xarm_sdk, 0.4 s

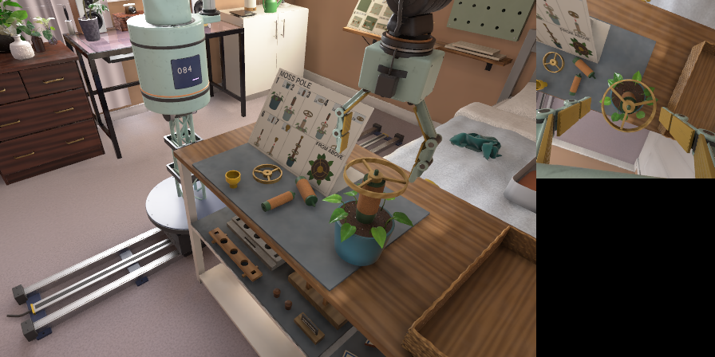R 1041 -15 283, -1 -1 -100, 98 21 -1, 157. Camera 1377 -596 698, -62 51 -60, 62 78 2
arm.set_servo_cartesian([1040.8, -14.8, 283.3, -179.4, 0.2, 102.3])
arm.set_gripper_position(756)

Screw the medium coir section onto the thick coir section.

arm.set_servo_cartesian([991.8, -8.3, 302.1, -176.7, -1.6, 134.8])
arm.set_gripper_position(602)
